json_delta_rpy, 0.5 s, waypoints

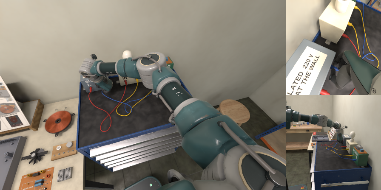R 684 -13 992, 33 38 -86, -18 -87 -46, 0, tips 17 36 105, 18 57 108, 7 45 63, -10 43 56, -22 42 51. Base. Head -25 52. Camera 119 -33 1565, 56 -26 -78, -42 -91 0

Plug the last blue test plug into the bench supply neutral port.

{"arm": {"position": {"x": 14.8, "y": -2.8, "z": 2.7}, "rotation": {"roll": 0.0, "pitch": -0.4, "yaw": 0.0}, "thumb": {"thumb_x": 4.9, "thumb_y": 22.5, "thumb_z": -15.5}, "index": {"index_x": 6.4, "index_y": -24.7, "index_z": -18.4}, "middle": {"middle_x": 0.0, "middle_y": 0.0, "middle_z": -0.5}, "ring": {"ring_x": -0.1, "ring_y": 0.2, "ring_z": -0.2}, "little": {"little_x": 0.3, "little_y": 0.0, "little_z": -0.1}}, "base": {"forward": -0.1, "left": 0.0, "turn_left": 0.0}}
